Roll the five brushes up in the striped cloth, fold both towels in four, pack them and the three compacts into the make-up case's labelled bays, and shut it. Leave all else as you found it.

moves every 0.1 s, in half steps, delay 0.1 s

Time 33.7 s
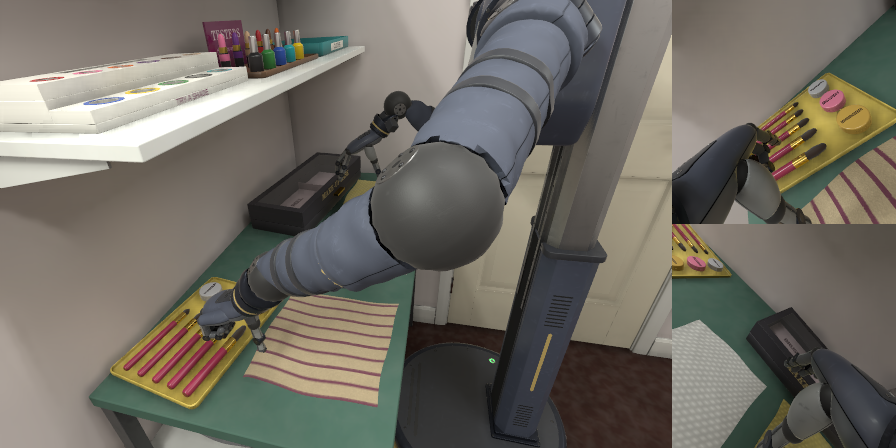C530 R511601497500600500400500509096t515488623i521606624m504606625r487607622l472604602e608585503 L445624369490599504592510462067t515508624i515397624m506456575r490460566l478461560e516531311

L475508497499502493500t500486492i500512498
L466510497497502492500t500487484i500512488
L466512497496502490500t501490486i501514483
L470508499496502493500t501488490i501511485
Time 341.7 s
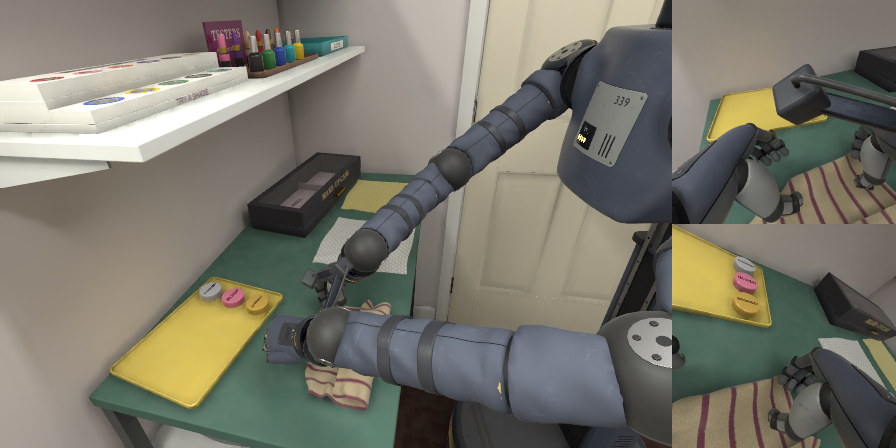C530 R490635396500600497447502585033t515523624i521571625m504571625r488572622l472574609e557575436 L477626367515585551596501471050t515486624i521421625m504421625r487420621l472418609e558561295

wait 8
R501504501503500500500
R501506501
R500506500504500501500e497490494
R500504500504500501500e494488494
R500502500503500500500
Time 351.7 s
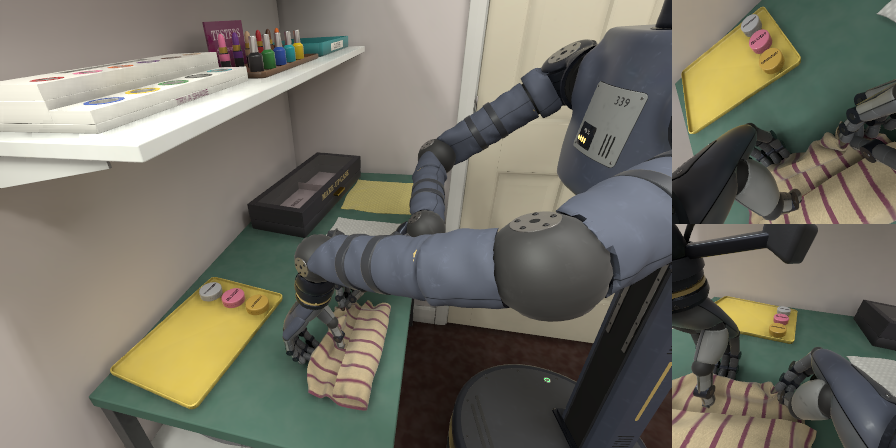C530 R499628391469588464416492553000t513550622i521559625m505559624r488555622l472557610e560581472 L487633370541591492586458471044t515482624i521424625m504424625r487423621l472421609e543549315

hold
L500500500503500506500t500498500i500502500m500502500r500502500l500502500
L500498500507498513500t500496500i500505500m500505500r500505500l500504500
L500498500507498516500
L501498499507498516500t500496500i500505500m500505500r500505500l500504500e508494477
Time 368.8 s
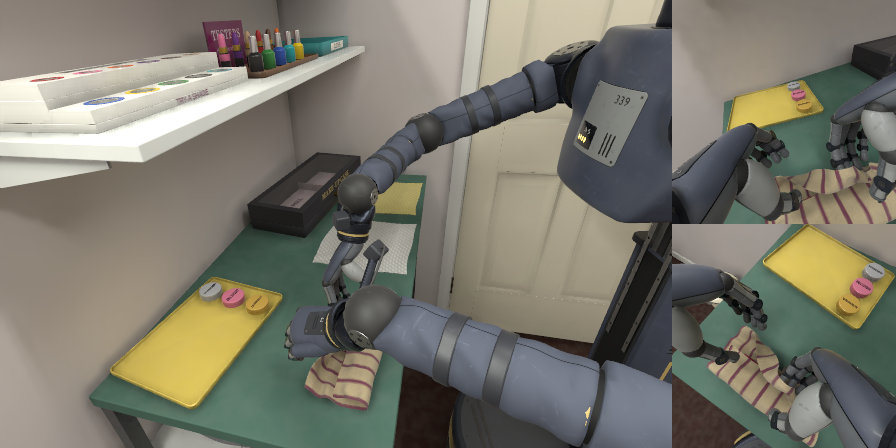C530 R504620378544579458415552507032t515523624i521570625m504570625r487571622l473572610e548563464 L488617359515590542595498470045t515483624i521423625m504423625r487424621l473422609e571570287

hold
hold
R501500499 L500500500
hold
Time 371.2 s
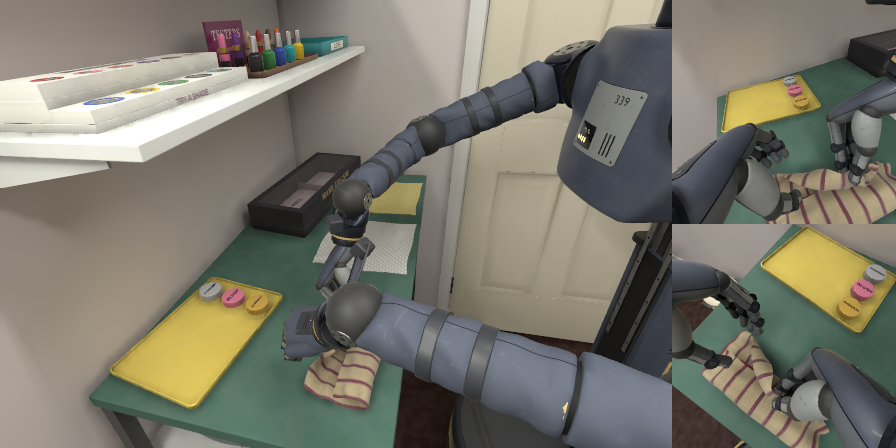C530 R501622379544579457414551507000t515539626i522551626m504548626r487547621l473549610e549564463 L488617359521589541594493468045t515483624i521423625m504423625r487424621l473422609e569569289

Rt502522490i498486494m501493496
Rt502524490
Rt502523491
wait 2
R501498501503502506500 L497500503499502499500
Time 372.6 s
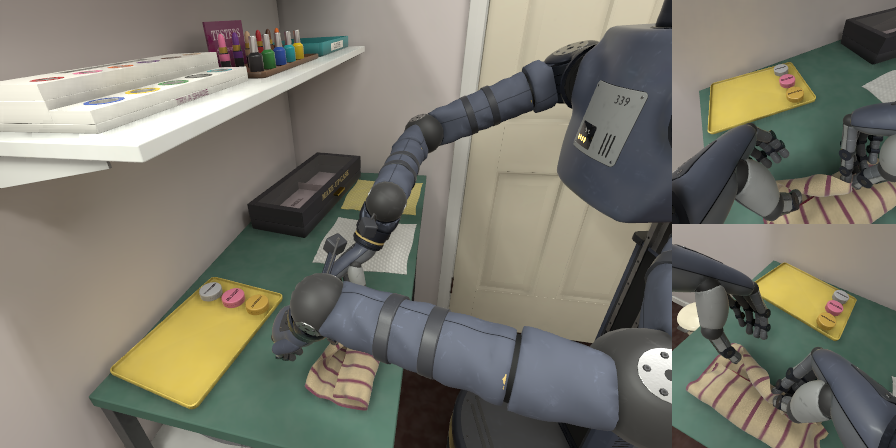C530 R501622379512591461405522521000t515541625i523550626m504547626r487547621l473549610e549563467 L484620362537587532589476461045t515483624i521423625m504423625r487424621l473422609e558568301

R506498500509510525500 L497516514486510480500
R506500500506508523500 L500518514484510482500
R504500499506508520500 L500516514486508483500
R504498499504506516500 L500512511487506487500
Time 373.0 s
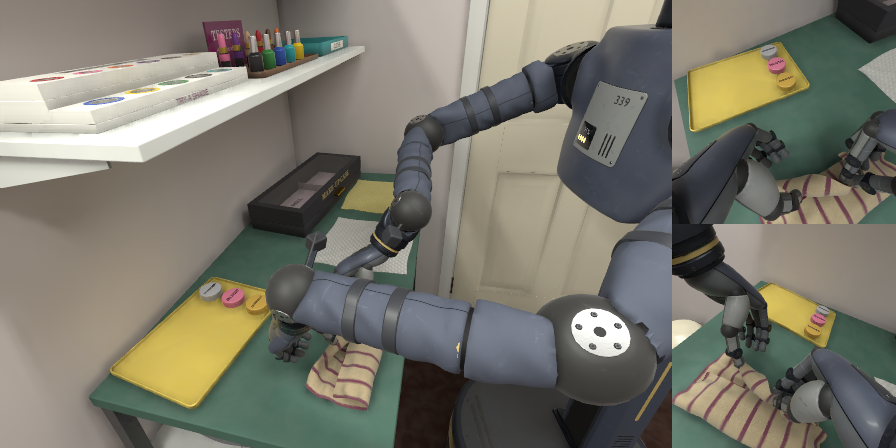C530 R501622379495594466404505527000t515541625i523550626m504547626r487547621l473549610e549564466 L484624364549584522583463458045t515483624i521423625m504423625r487424621l473422609e552567309

R504500499503504511500 L501508507490506490500
hold
R501500499
L500500500
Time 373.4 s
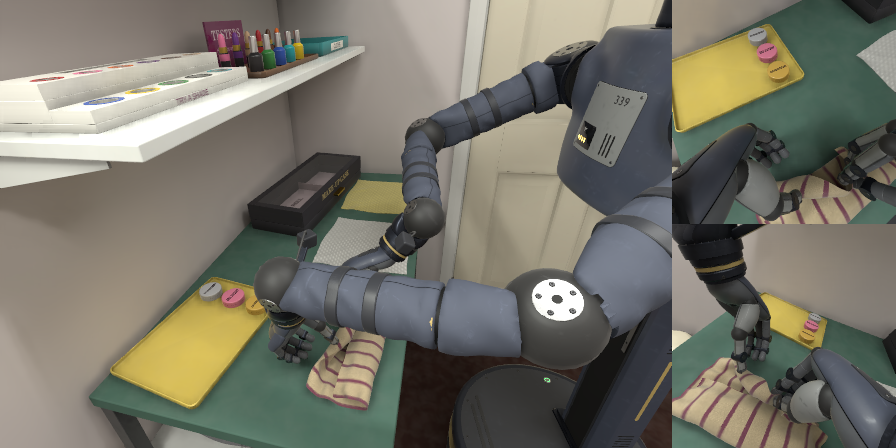C530 R501622379486594468405496531000t515542625i523550626m504547626r487547621l473549610e550566465 L485625366556582514578454458045t515483624i521423625m504423625r487424621l473422609e548566316

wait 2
L501500501t500501500i500499500m500499500r500498500l500498500
L506500503497500497500t500509500i500491500m500491500r500490500l500490500
L508500503494502494500t500511500i500488500m500489500r500488500
L511500506496502493500t500510500i500490500
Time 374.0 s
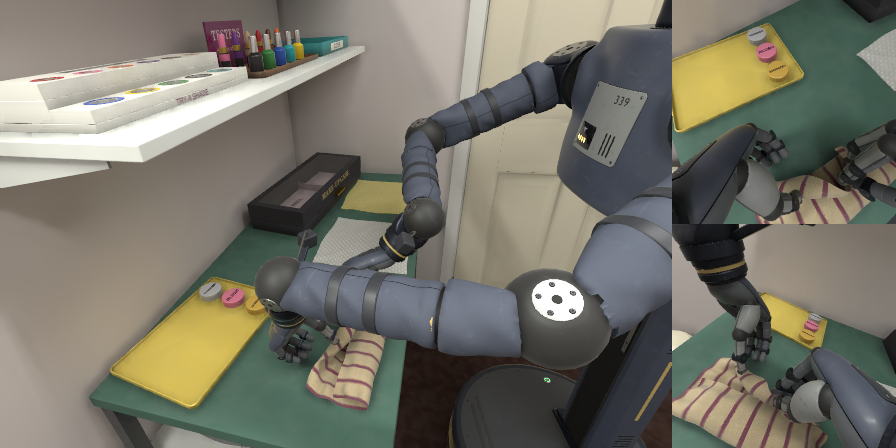C530 R501622379486594468405497531000t515542625i523550626m504547626r487547621l473549610e550565465 L485626366556581513578453459049t515485624i521421625m504421625r487421621l472418610e548566316

L511500506497502494500
L511502506496504493500l500499500
L511502506494504494500
L511502506494502494500l500498500
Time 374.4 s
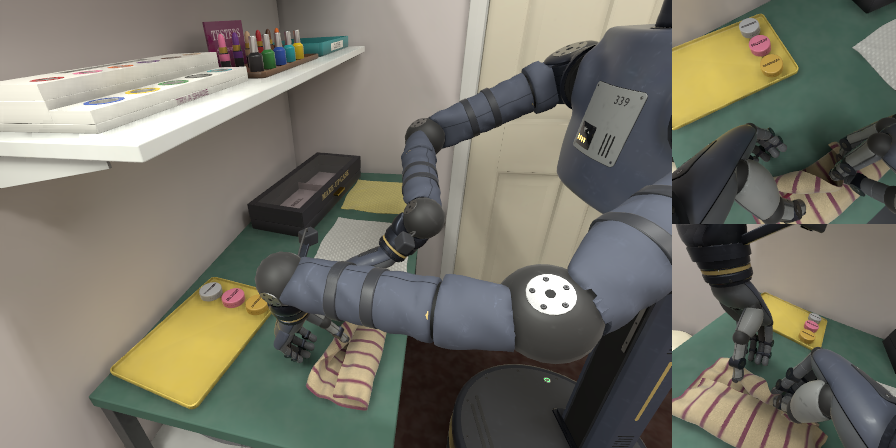C530 R501622379486594468405497531000t515542625i523550626m504547626r487547621l473549610e550565465 L488626367561579509574447459068t515495624i521412625m504412625r487412621l472411609e547565318

L513502504494502494500
L513500504496502493500
L513500504497502494500
L514502503497502497500
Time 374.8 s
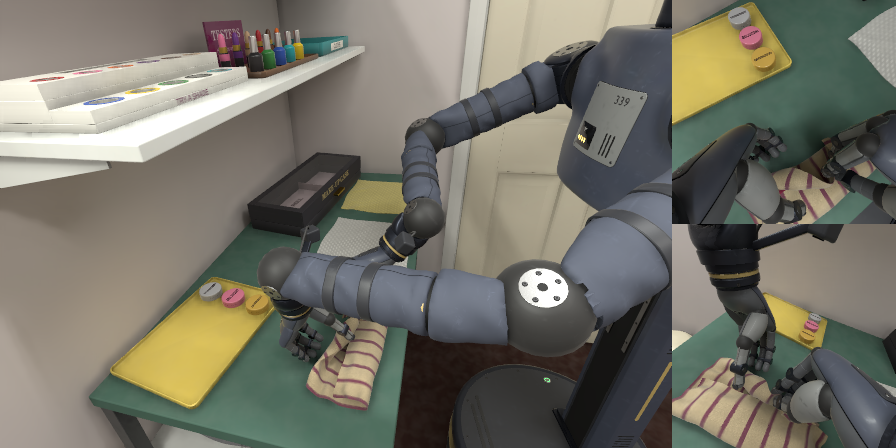C530 R501622379486594468405497531000t515542625i523550626m504547626r487547621l473549610e550565465 L490626368564577505571443460068t515495624i521412625m504412625r487412621l473411609e547565319

L517504503
L518502501
L517502500
L517500497
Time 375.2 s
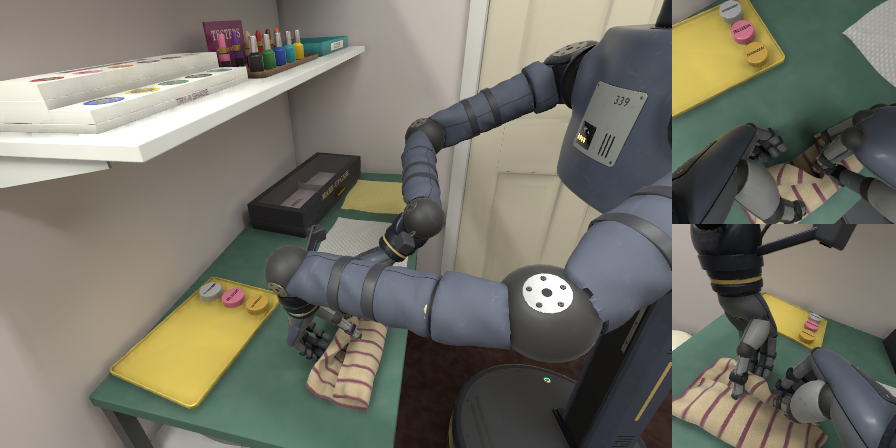C530 R501622379486594468405497531000t515542625i523550626m504547626r487547621l473549610e550565465 L494627368565576504570442460068t515495624i521412625m504412625r487412621l473411609e548566317

L516500496e508498480
L516500496e507496482
L516498496
L511494494
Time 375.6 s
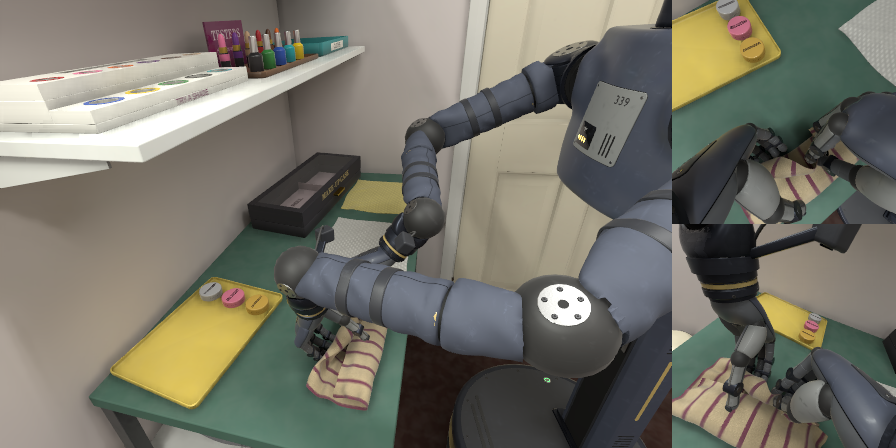C530 R501622379486594468405497531000t515542625i523550626m504547626r487547621l473549610e550565465 L497627367565576504571442460068t515495624i521412625m504412625r487411621l473411609e550566312

L506488494
L503482497
L503482497
hold
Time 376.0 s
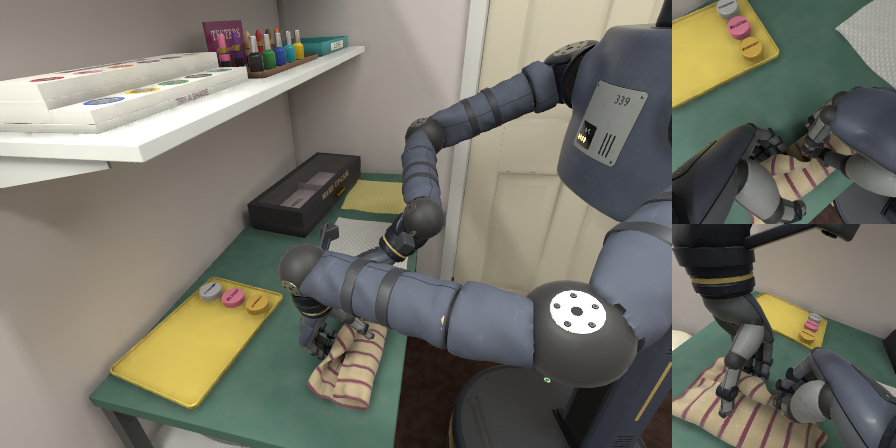C530 R501622379486594468405497531000t515542625i523550626m504547626r487547621l473549610e550565465 L499624366565576504571442460068t515495624i521412625m504412625r487411621l473411609e551565310

hold
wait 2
Lt500498500i500502500m500501500r500501500l500499500
L501498499501498501500t500490500i500510500m500509500r500510500l500507500
L501498496501498504500t500487500i500513500m500512500r500512500l500510500
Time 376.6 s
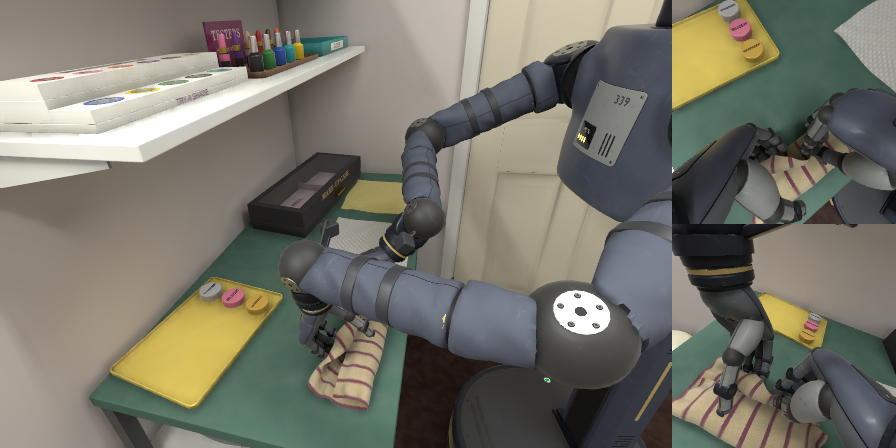C530 R501622379486594468405497531000t515542625i523550626m504547626r487547621l473549610e550565465 L499623366565576504570442460068t515495624i521412625m504412625r487412621l473411609e551565310

L500500494501498504500t500488500i500513500m500512500r500512500l500510500
L500500494501498504500t500489500i500512500m500512500r500512500l500509499
L499498493501498504500t500491500i500505500m500510500r500506500l500509500
L499498493501500504500t500493500i500504500m500504500r500505500l500504500
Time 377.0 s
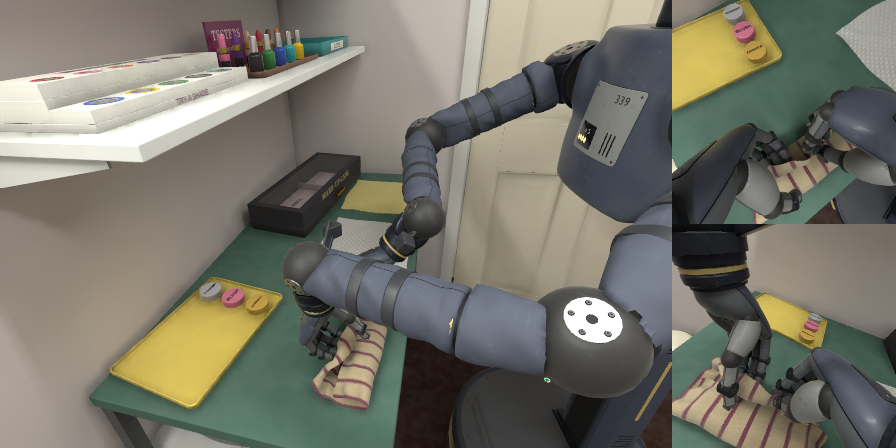C530 R501622379486594468405497531000t515542625i523550626m504547626r487547621l473549610e550565465 L499623365563578506573444460036t515480624i521429625m504428625r487428621l473425609e552565307

L500498494503500506500t500497500i500503500m500503500r500503500l500504500
L500498494501498507500t500501500i500501500m499500500r500506500l500504500
L500498494t500496499i500503500m500503500r500506500l500507500
L500498494501498504500t500499500i500501500m500501500r501500500l500501500
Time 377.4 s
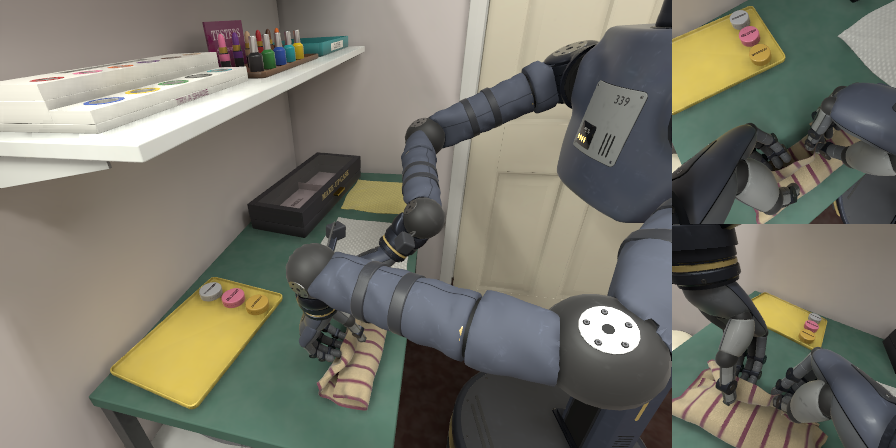C530 R501622379486594468405497531000t515542625i523550626m504547626r487547621l473549610e550565465 L498623364560580507575448460029t515475624i521432625m504432625r487432621l473430609e553565305

L499498496501498504500t500494499i500503500r500503500l500503500
L500498494501498504500t500500501i501500500r500497500l500497500
L500498494501498504500t500501500
L499498493501498504500i500499500
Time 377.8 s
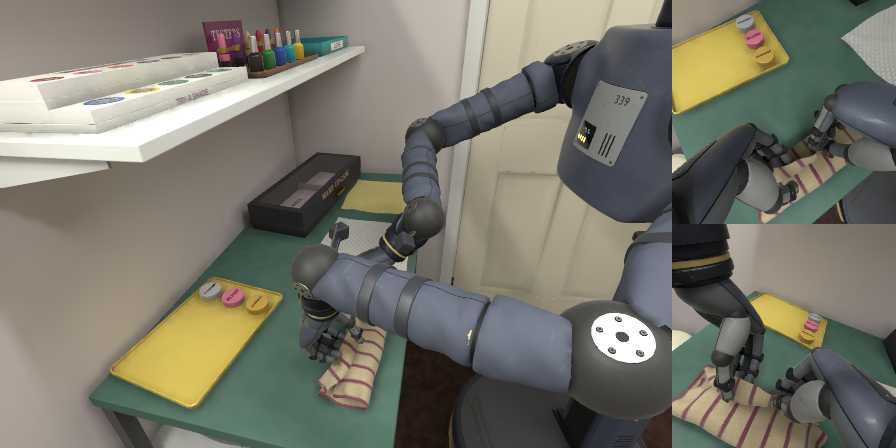C530 R501622379486594468405497531000t515542625i523550626m504547626r487547621l473549610e550565465 L498623363557582509577450461023t515472624i521434625m504433625r487435621l473433609e555565303

L497496494501500504500t500501500
L497494494503500506500
L499494496503498506500
L500494494501498504500
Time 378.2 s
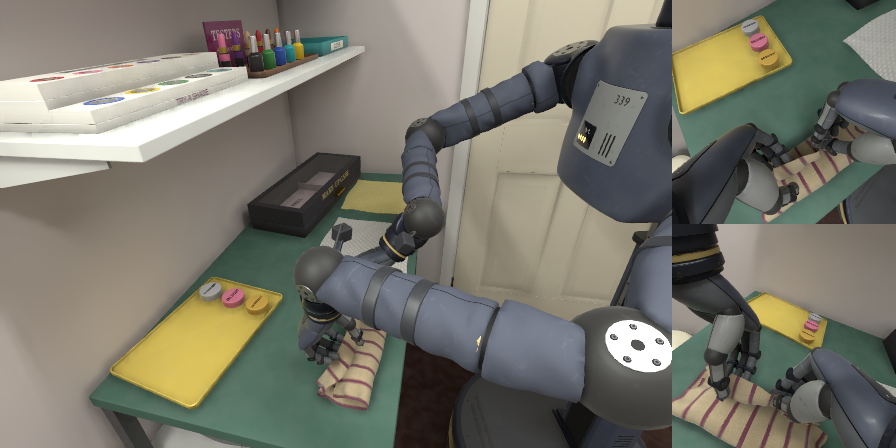C530 R501622379486594468405497531000t515542625i523550626m504547626r487547621l473549610e550565465 L497622362554584510579454460026t515474624i521433625m504433625r487432621l473431609e556565301

hold
hold
hold
L497500494
L497500489
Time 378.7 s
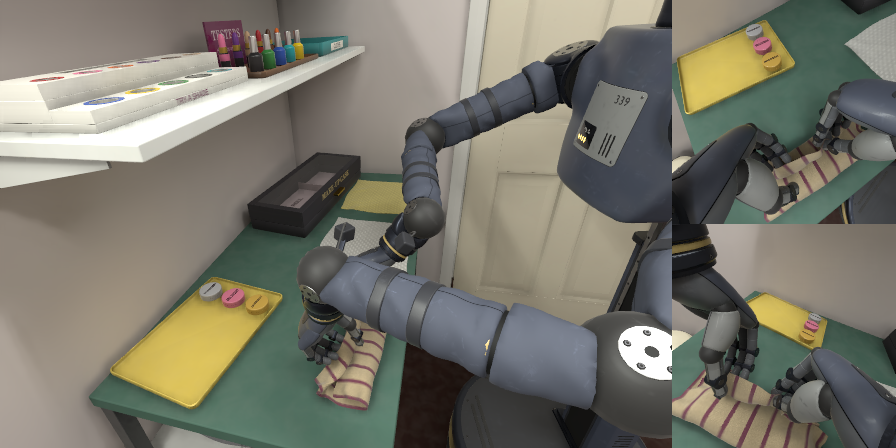C530 R501622379486594468405497531000t515542625i523550626m504547626r487547621l473549610e550565465 L497621361552584511580455461026t515474624i521433625m504433625r487432621l473431609e557565300

L496500487
L496500487
L496500487
L496500487
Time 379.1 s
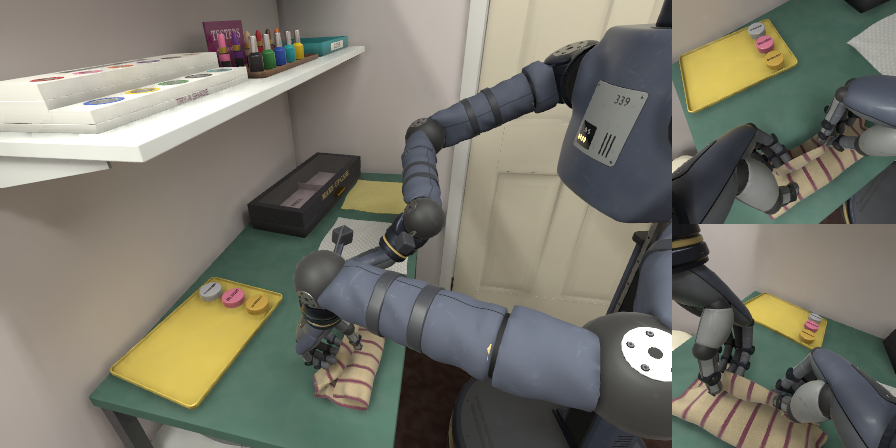C530 R501622379486594468405497530000t515542625i523550626m504547626r487547621l473549610e550565465 L496621358552584511580455461026t515474624i521433625m504433625r487432621l473431609e557565299

L496500487
L496498487
L496498487
L497500489499500501500
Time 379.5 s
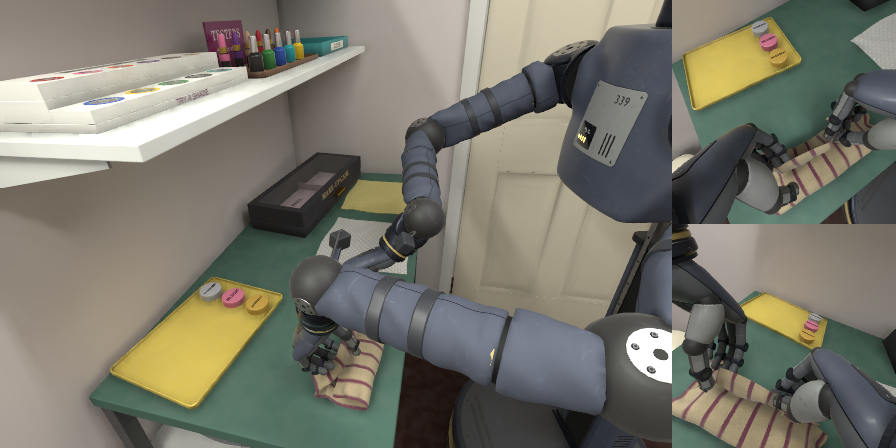C530 R501622379486594468405497531000t515542625i523550626m504547626r487547621l473549610e550565465 L495621355552584511580455461026t515474624i521433625m504433625r487432621l473431609e558565298

L497500489
L496500490
hold
L499500499
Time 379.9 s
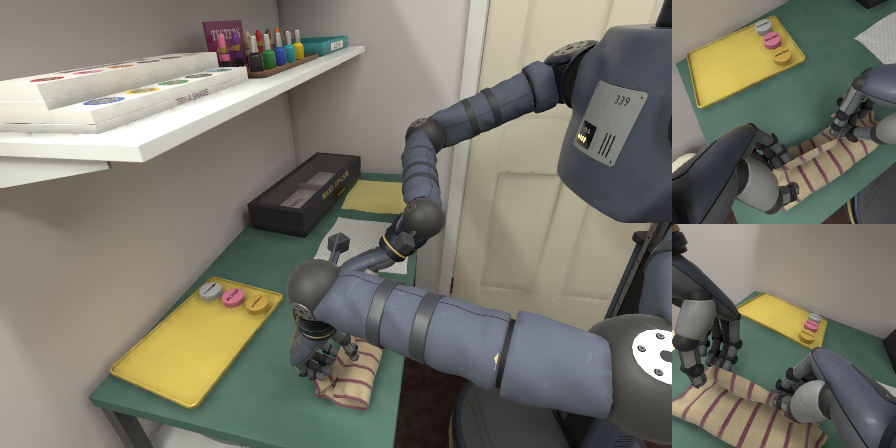C530 R501622379486594468405497531000t515542625i523550626m504547626r487547621l473549610e550565465 L495621353552585511581456461026t515474624i521433625m504433625r487432621l473431609e558564298

hold
hold
L497500497t500496500i500504500m500504500r500504500l500504500
L494502494t500495500m500505500l500505500
L491502492t500495500i500505500r500505500l500505500
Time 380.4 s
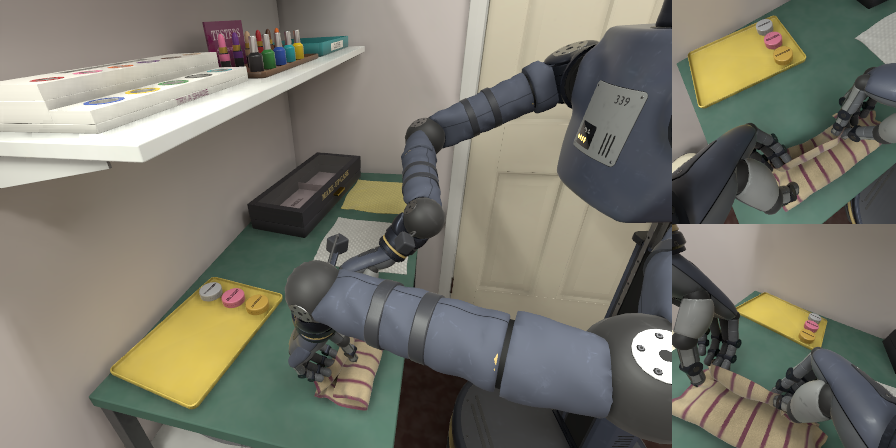C530 R501622379486594468405497531000t515542625i523550626m504547626r487547621l473549610e550565465 L494621353552585511581456461025t515473624i521433625m504433625r487433621l473431609e558564298

L491502492t500496500i500505500m500505500r500505500l500506500
L491502492t500496500i500505500m500505500r500505500l500506500
L491502494t500496500i500505500m500505500r500505500l500506500
L492502497t500496500i500505500m500505500r500505500l500506500
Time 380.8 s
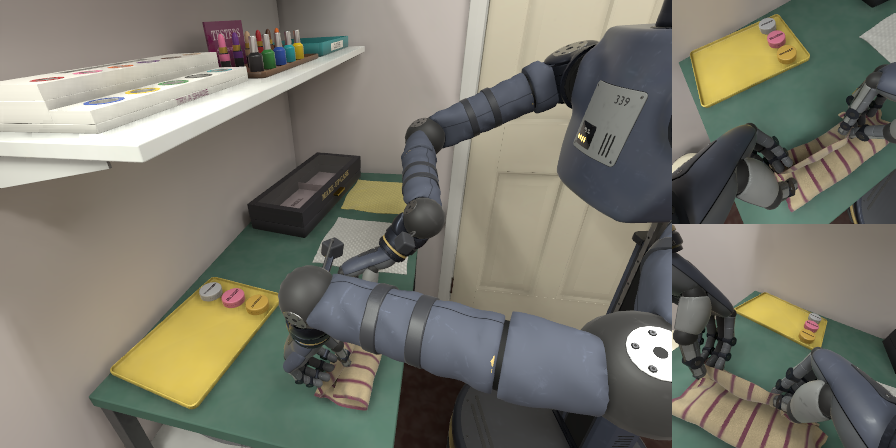C530 R501622379486594468405497531000t515542625i523550626m504547626r487547621l473549610e550565465 L492622351552585511581456461013t515467624i521440625m504440625r487439621l472439609e557564299

L494502500t500496500i500505500m500505500r500505500l500506500
L496502501t500496500i500505500m500505500r500505500l500506500
L497502503t500496500i500505500m500505500r500505500l500506500
L499502501t500495500i500506500m500505500r500505500l500505500
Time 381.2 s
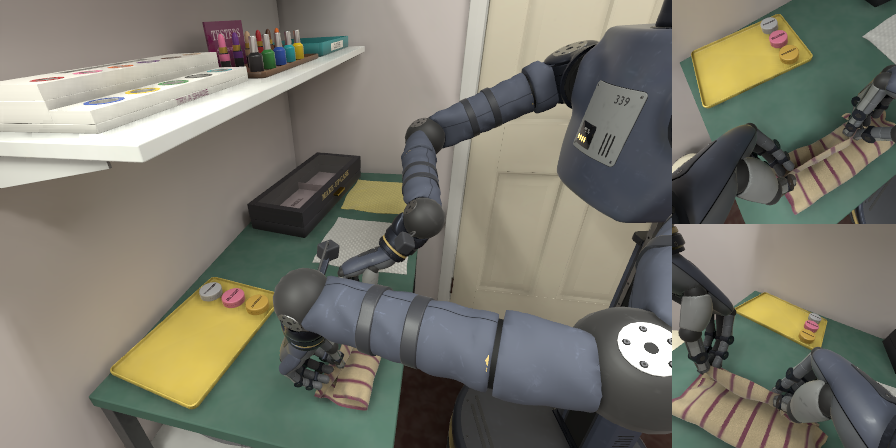C530 R501622379486594468405497531000t515542625i523550626m504547626r487547621l473549610e550565465 L491622351552585511581456461001t515462624i521446626m504446626r487446621l472447610e556564300

Lt500495500i500506499m500505500r500505500
Lt500494500i500506499m500506500r500505500
Lt500493499
Li500503499m500501499
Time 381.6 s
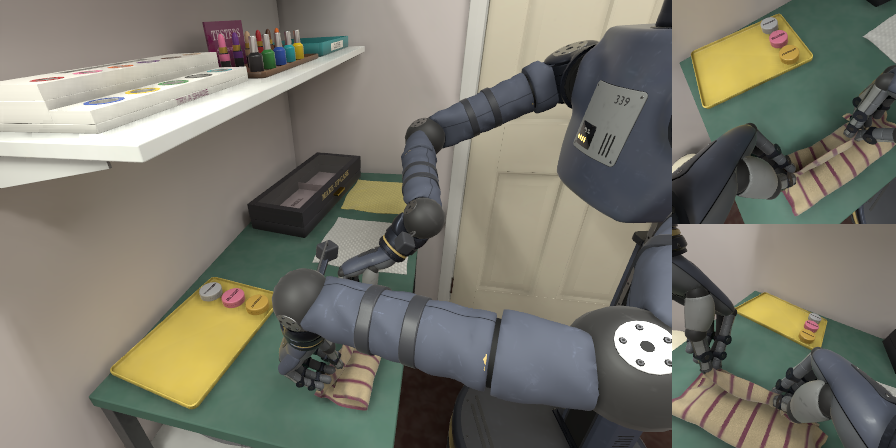C530 R501622379486594468405497531000t515542625i523550626m504547626r487547621l473549610e550565465 L491623351552585511581456461000t515461626i522449626m504451626r487452622l472451610e556564300

Lt500488496i499506498m500503498
Lt501481493i498510496m500505497
Lt502476490i498514494m501507496
hold
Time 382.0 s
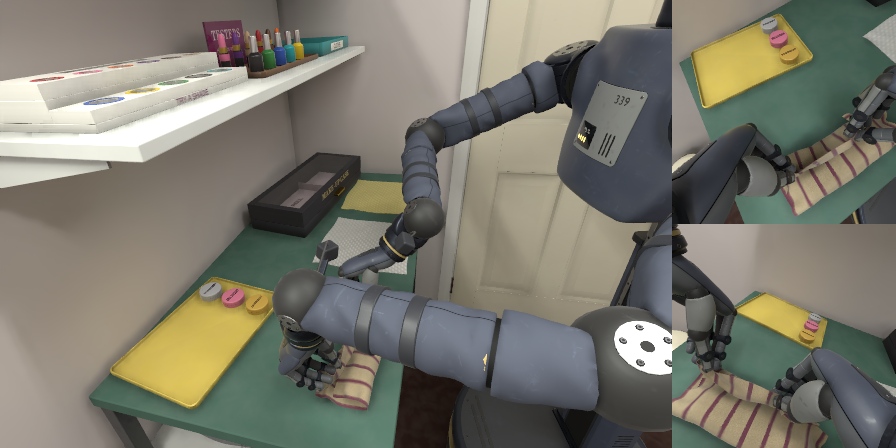C530 R501622379486594468405497531000t515542625i523550626m504547626r487547621l473549610e550565465 L491623351552585511581456461000t515458625i521449626m504452626r487453622l472451610e556564300

Lt502479491
hold
hold
R506500497499496490500
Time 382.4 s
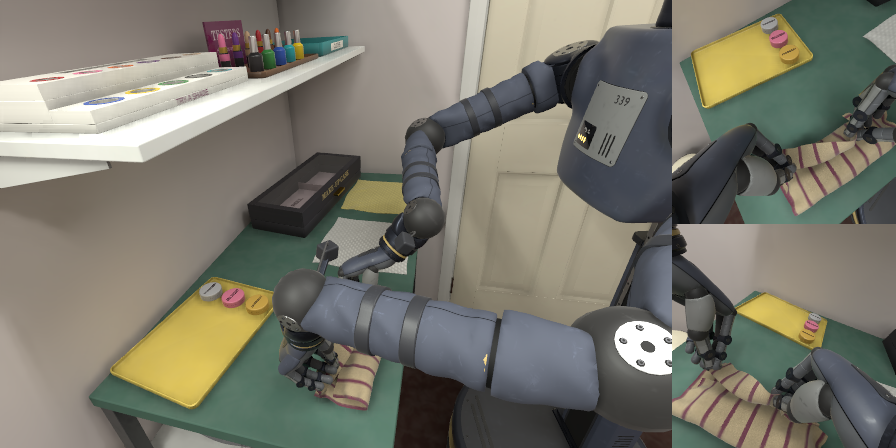C530 R501622379486594468405497531000t515542625i523550626m504547626r487547621l473549610e550565465 L491623351552585511581456461000t515454624i523449626m505454625r487453622l472451610e556564300

R510502496497492480500t501513494i497493497m500499498r500504501l499504500 Lt500501500i498503499m499498500r500498500l500499500
R506500497496492476500t500498498i498506500m500511500r500511501l498510501 Li498502499m499497500r500496500l501496500
R501500501497492475500t500487500i499511499m500518500r500515501l498517500 Lt501500500
R500500506496492473500t501484500i499516500m501515500r500518501l500514500 Lt501494498i499506498m500499500
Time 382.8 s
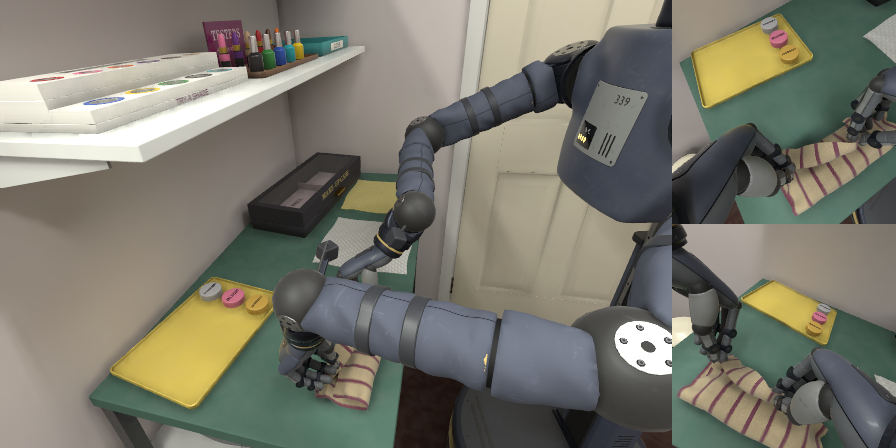C530 R503622378503594466404513525001t515539623i522554625m504556625r487557622l471558610e549564466 L491623351552585511581456461000t515455624i522448626m504452624r487450621l473448610e556564300

R501500507494490475500t501485501i499515500m501512500r500511500e494484511
R501498510496490476500t500493500i499508500r500506499l501506499 Lt500500499i500503499m500498501
R500498511496492476500t500498500i500502500m500503500 Lt500501500
R501500510496492476500 Lt500501500m499498501
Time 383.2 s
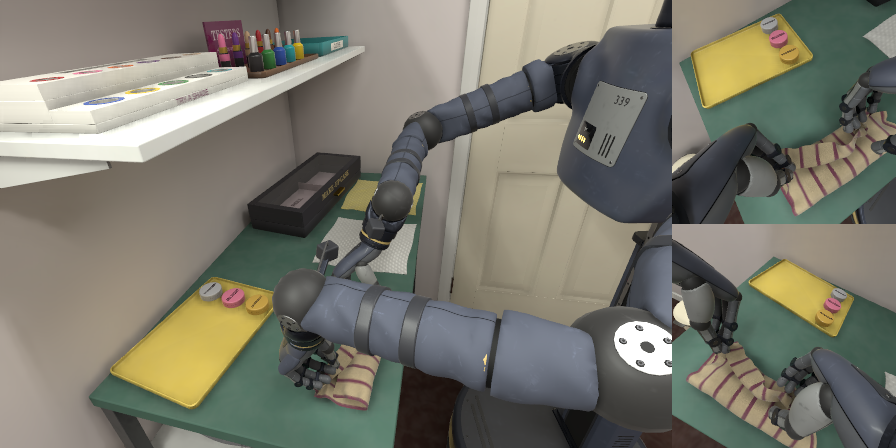C530 R504622380523590463407531518027t515526624i521568625m504568625r487568621l472569609e548562468 L491623351552585511581456461000t515455623i522447626m504452625r487449622l473447610e556565300

R501500510496492476500 Lt500499500
R501500510 Lt500499499
R501498510 Lt500500499
R503500508
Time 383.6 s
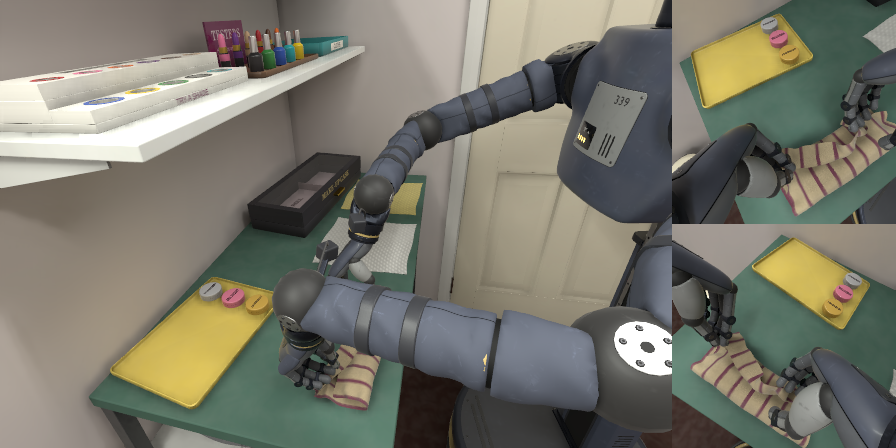C530 R505622382534586462410541514027t515526624i521567625m504568625r487568621l472570609e549562469 L491623351552585511581456461000t514455623i522447626m503451625r487449622l473447610e556564300

R503500508500500500500 Lt500499499
R504500507
R503500508
R503500508
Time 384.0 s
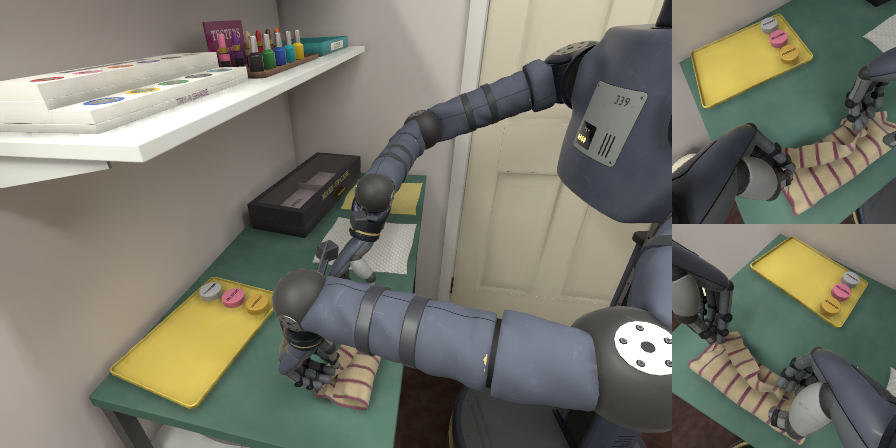C530 R505622383534586462410541514027t515526624i521567625m504568625r487568621l472570609e549562470 L491623351552585511581456461000t514456623i522448626m503450625r487449622l473447610e556564300

R504500510
R503500508
R503500508
hold
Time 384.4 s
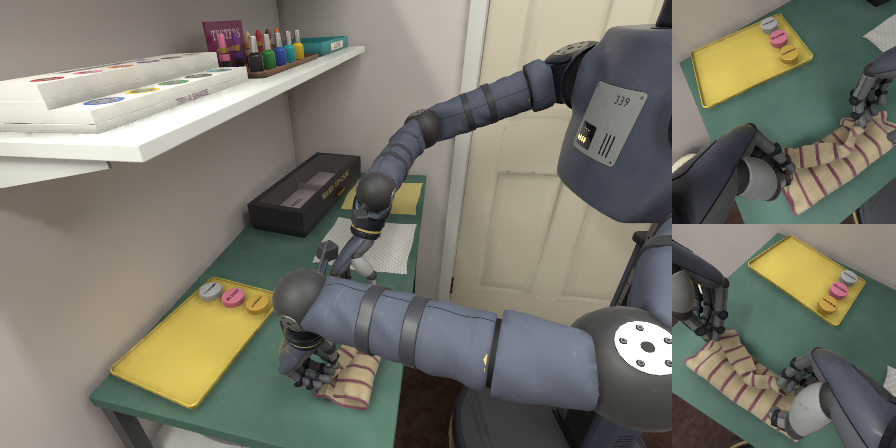C530 R506622385534586462410541514027t515526624i521567625m504568625r487568621l472570609e549562472 L491623351552585511581456461000t514456623i522448626m503450625r487449622l473447610e556565300

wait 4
Lm501500500
hold
Lt500499500i500501500r500499500
R500498503497502506500 L499500507499500499500t500509501i500493501m500491501r500491502l498492501
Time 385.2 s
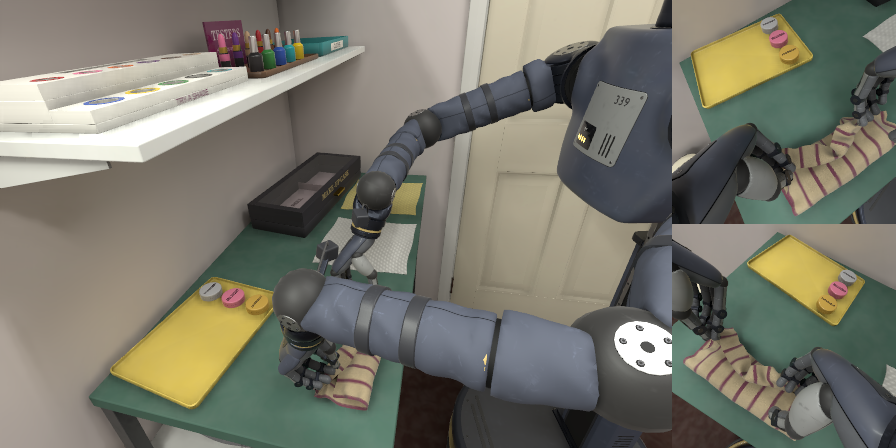C530 R506622386534586462410541514027t515526624i521567625m504568625r487568621l472570609e549562472 L491623351552585511581456461000t514456623i522448626m504450625r487449622l473447610e556565300

R499496507493504513500 L496500516499502496500t499525502i502475503m499476502r499478502l497481502
R499496510492506514500 L494500520497502494500t500533501i501469500m499467500r499469500l499471501
R499494507492506514500 L494500520496502496500t500530500i500471499m500474499r501477499l500478500
R499494504492506514500 L496498518496500496500i498484497m501485499l501486498
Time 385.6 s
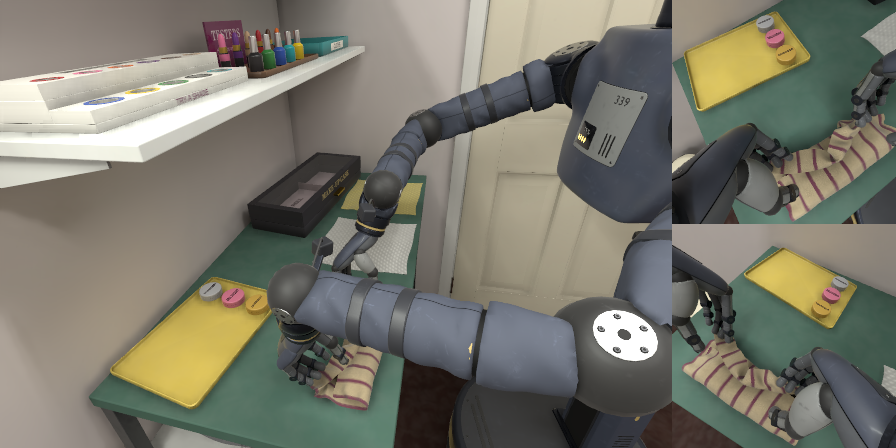C530 R505621387525587458407534515027t515526624i521567625m504568625r487568621l472570609e551563476 L490623354555583509579453461042t514481625i523424629m503424626r486425623l470424612e554564303

R500496506492506514500 L496498516496500496500t500508500i498493498r501493499l502492498
R499496507490504516500 L496500516496502496500t500502500i499498499m500498500
R499496507490504516500 L496500518497502494500
R499496507492506514500e511508520 L496500521497502494500t501499500
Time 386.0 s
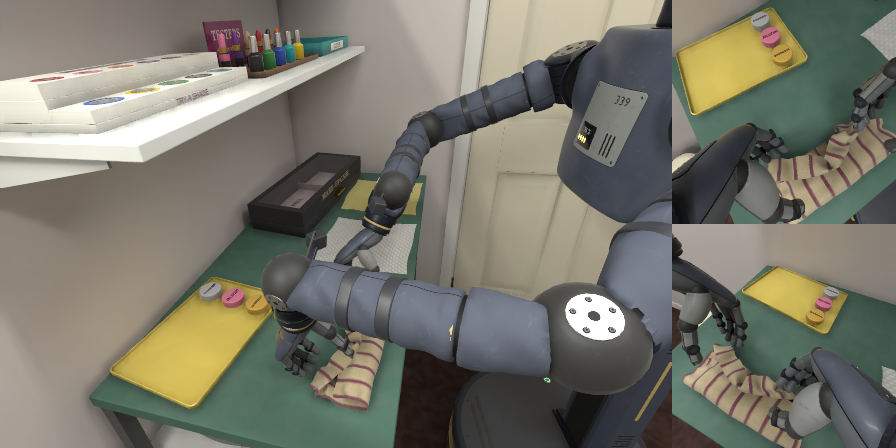C530 R505620388514586451405525517027t515526624i521567625m504568625r487568621l472570609e553565481 L489623357557582506577449462064t514493624i521414626m504415626r488414622l472413610e551564308

R499496507492506514500 L496500518497502497500t501499500i500501499
L497504511497502497500
L500508508497500497500
L501510507496500499500
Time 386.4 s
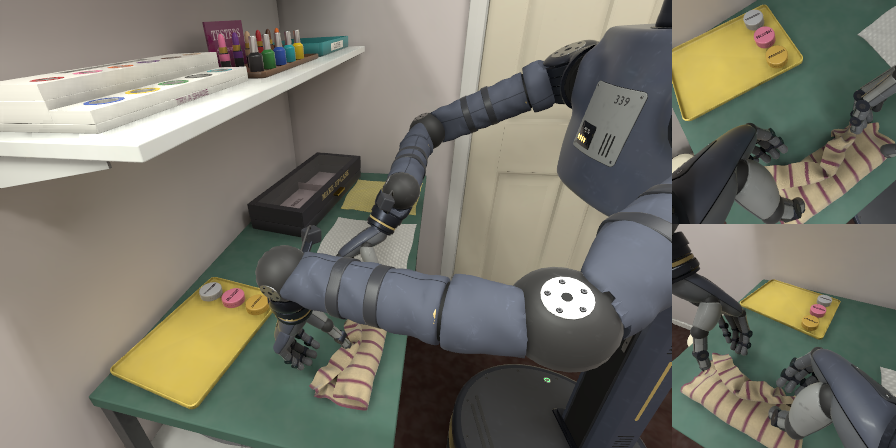C530 R504619389506585447403518519027t515526624i521567625m504568625r487568621l472570609e556567485 L488623361560580504575446462063t515492624i521415625m504415626r488414622l473412609e548563313

L501510507496500499500
L501508510496502499500
L500508508
L501508507496500499500
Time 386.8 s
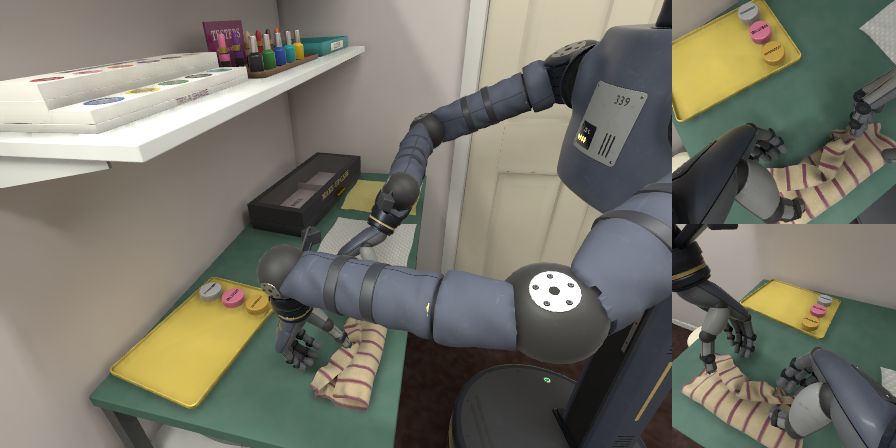C530 R504619389506585447403518519027t515526624i521567625m504568625r487568621l472570609e556567484 L489625362561579501574444463063t515492624i521415625m504415626r488414622l473412609e547564316

L501510507
L501508507497500497500
L503510506
L507508504497500500500
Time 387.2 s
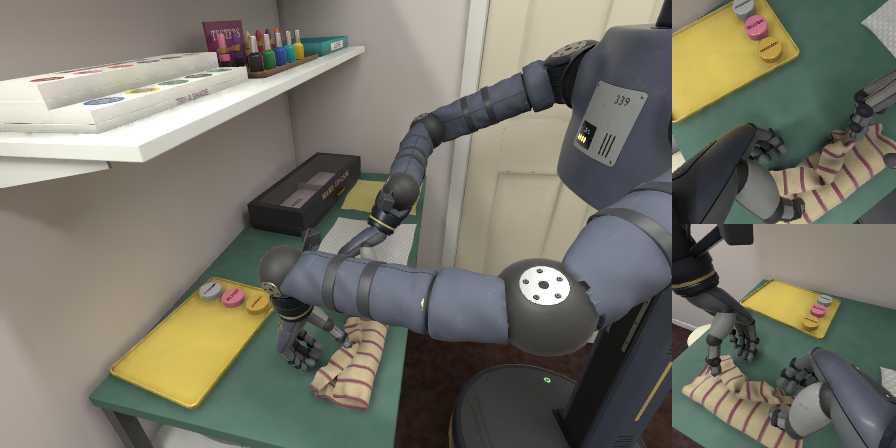C530 R504619389506585447403518519027t515526624i521567625m504568625r487568621l472570609e556567484 L489627364562578499573442464063t515492624i521415625m504415626r488414622l473412609e547564318

L511510500
L514510497
L516510496e506500483
L518504496
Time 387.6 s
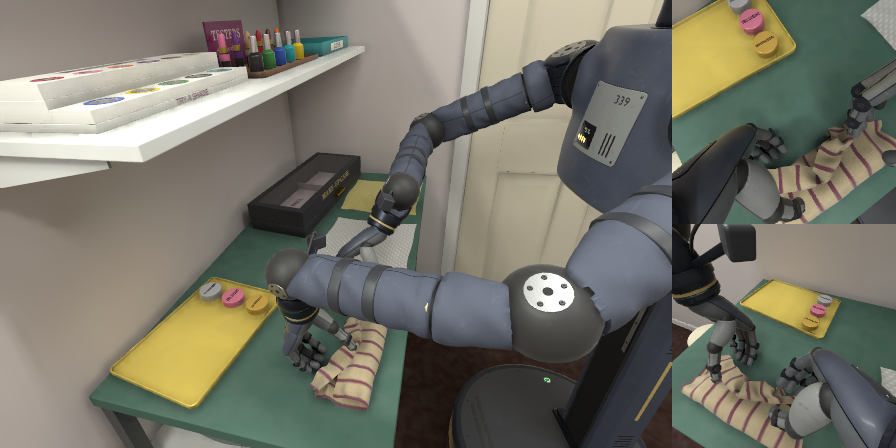C530 R504619389506585447403518519027t515526624i521567625m504568625r487568621l472570609e556567484 L491629364562579499573442465063t515492624i521415625m504415626r488414622l473412609e548565317

L518500496
L521500493
L520498491
L520500491
